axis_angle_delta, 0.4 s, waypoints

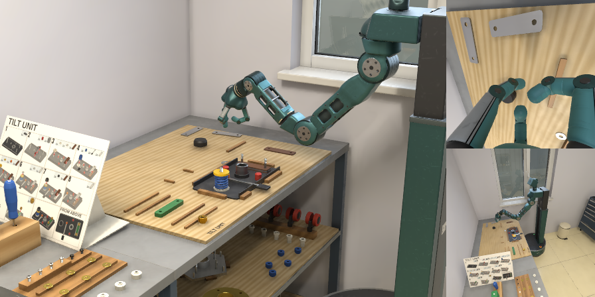R 674 -61 867, 37 -4 -93, -82 45 -34, 10, tips 0 0 153, 17 10 113, -17 10 112. Base. Camera -613 2077 1629, 49 -81 -33, -85 -52 0

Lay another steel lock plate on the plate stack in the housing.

position: 0.0 -8.8 -2.4; rotation: -0.06 -0.41 -0.91 9.1; gripper: 1.0; index: 0.0 0.0 0.0; middle: 0.0 0.0 0.0
base: 0.0 0.0 0.0
